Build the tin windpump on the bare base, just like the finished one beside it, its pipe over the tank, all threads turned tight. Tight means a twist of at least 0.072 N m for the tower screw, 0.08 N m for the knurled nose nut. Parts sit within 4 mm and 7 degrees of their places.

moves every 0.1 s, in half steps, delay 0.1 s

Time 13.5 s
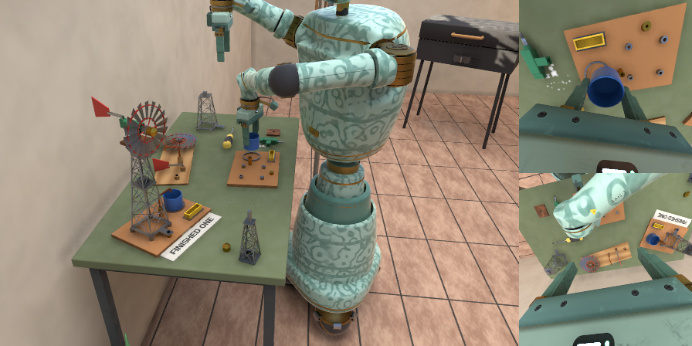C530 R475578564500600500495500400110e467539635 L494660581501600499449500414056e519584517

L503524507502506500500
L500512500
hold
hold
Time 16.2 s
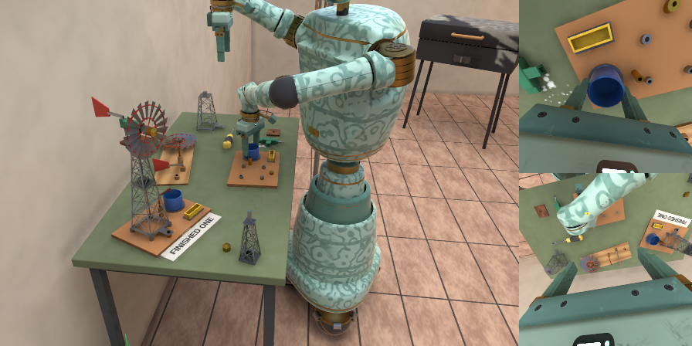C530 R475578564500600500495500400110e467539635 L493671584500600500445500417056e520591520

hold
hold
hold
R498504502500500500496 L502494498
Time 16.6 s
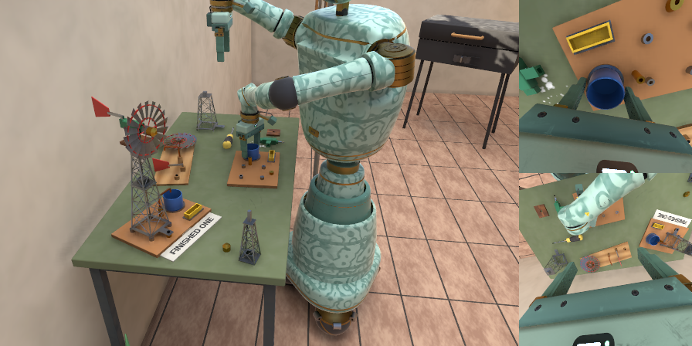C530 R475578564500600500495500400110e467539635 L493672584500600500445500417067e520592520

R491514503502498500500 L502488498
R479532504502496498488 L500476500
R465550504 L500462500
R452566506500494498486 L501450492
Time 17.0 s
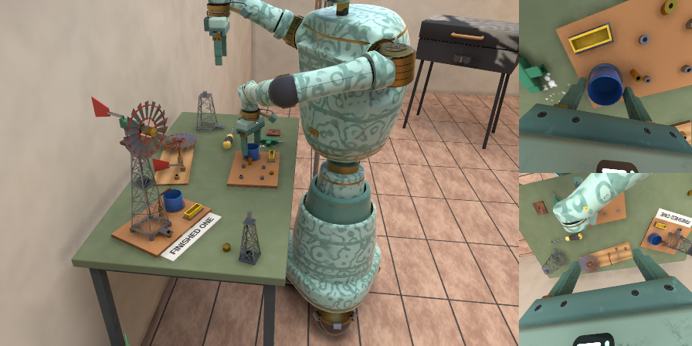C530 R471584565501600501497501400095e465543636 L493667583500600500445500417067e520589519

R446576509500494498500 L505442481
R444582509502494498487 L509438461
R444584509502494498500 L514436442500500500500
R442582508500492500486 L517436426
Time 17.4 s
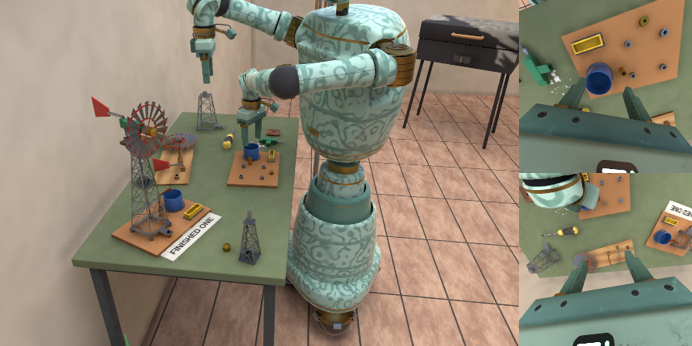C530 R459601566503600502501502400068e462552638 L495655576499600500444500417067e521579510

R442582508500494500500 L518438420
R443584511500494500487 L521438416
R445586511500494500500 L521438414
R447586511500494500489 L519438414
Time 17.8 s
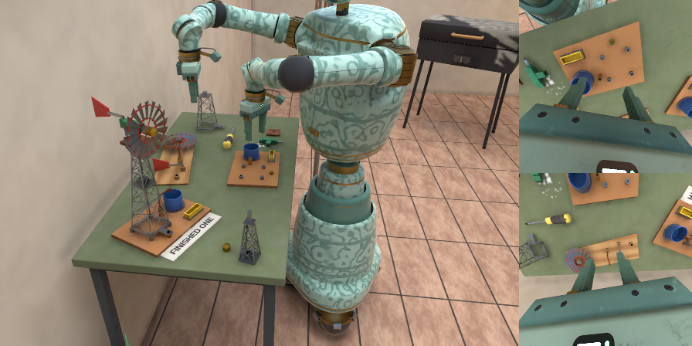C530 R446619568504600502506502400041e460562638 L498641558499600500444499417067e528569493

R447586511 L519438414
R447586511498498502495 L521438414
R449588512 L521438414
R456584511 L519438414
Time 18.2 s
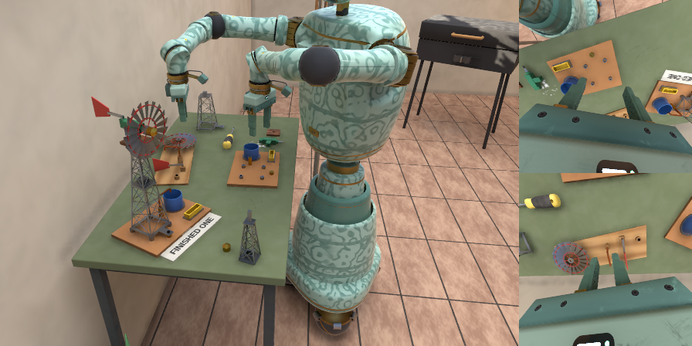C530 R435638570504600501508501400025e459572637 L502629540499600500444499417067e540560479

R462576510 L519438414
R470560507 L521438414e569478451
R481540507 L521438414500500498500
R489520502 L518440418
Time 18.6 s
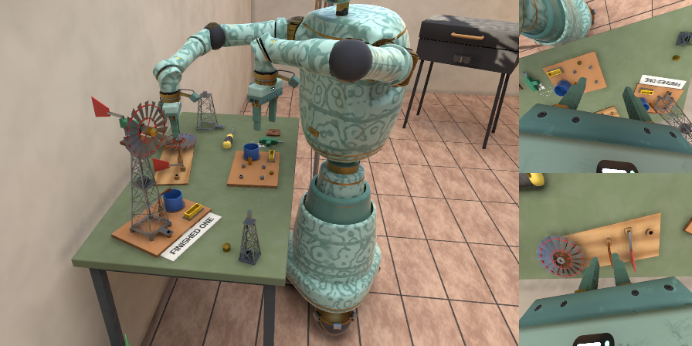C530 R429651572504600501508501400025e459579634 L506615522499600500444500417067e555555468

L517446426
R500500500500500502500 L514456442
L509470459
L504484476
